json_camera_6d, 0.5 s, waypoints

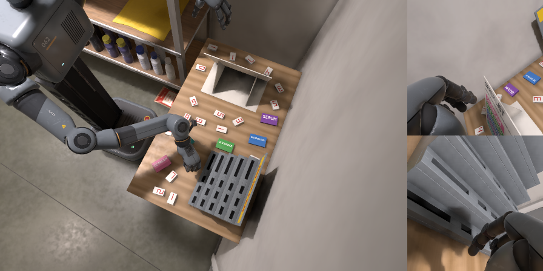R -63 133 1106, -22 55 80, 63 71 -32, 25, tips 17 18 123, 26 75 125, 6 44 75, -13 40 67. L 22 -417 888, 0 31 95, -93 -36 12, 96, tips 17 13 122, 29 -106 123, 6 -107 125, -18 -107 121. Base. Camera 1145, 0 -31 -95
{"right": {"position": [-0.063, 0.133, 1.106], "rotation": [0.749, -0.432, 0.502, 0.625, 0.711, -0.321], "gripper": 0.025, "thumb": [0.017, 0.018, 0.123], "index": [0.026, 0.075, 0.125], "middle": [0.006, 0.044, 0.075], "ring": [-0.013, 0.040, 0.067]}, "left": {"position": [0.022, -0.417, 0.888], "rotation": [-0.374, 0.881, -0.288, -0.927, -0.356, 0.115], "gripper": 0.096, "thumb": [0.017, 0.013, 0.122], "index": [0.029, -0.106, 0.123], "middle": [0.006, -0.107, 0.125], "ring": [-0.018, -0.107, 0.121]}, "base": [0.000, 0.000, 0.000]}

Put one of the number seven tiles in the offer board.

{"right": {"position": [-0.134, 0.159, 1.100], "rotation": [0.647, -0.215, 0.731, 0.645, 0.667, -0.374], "gripper": 0.025, "thumb": [0.017, 0.017, 0.123], "index": [0.026, 0.075, 0.125], "middle": [0.006, 0.044, 0.075], "ring": [-0.013, 0.041, 0.067]}, "left": {"position": [0.021, -0.417, 0.887], "rotation": [-0.374, 0.882, -0.288, -0.927, -0.356, 0.116], "gripper": 0.096, "thumb": [0.017, 0.013, 0.122], "index": [0.029, -0.106, 0.123], "middle": [0.006, -0.107, 0.125], "ring": [-0.018, -0.107, 0.121]}, "base": [0.000, 0.000, 0.000]}
